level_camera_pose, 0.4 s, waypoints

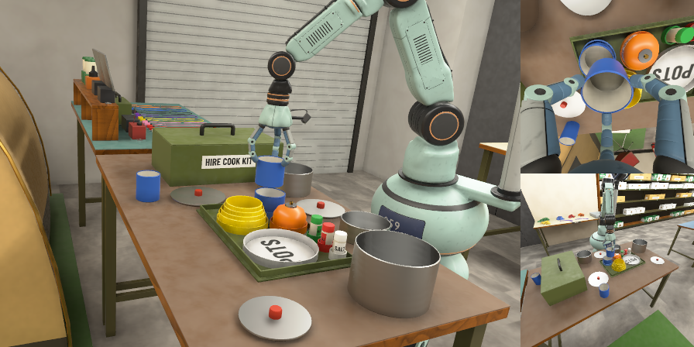R 62 311 1223, 0 100 -1, -22 -1 -98, 74, tips 0 -45 146, 38 22 146, -40 22 146. Base. Camera 490, 3 28 96, 100 -9 0
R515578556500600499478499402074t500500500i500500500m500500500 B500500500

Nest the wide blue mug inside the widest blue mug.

R517582562500600500478500402059t500511498i485492497m517490496
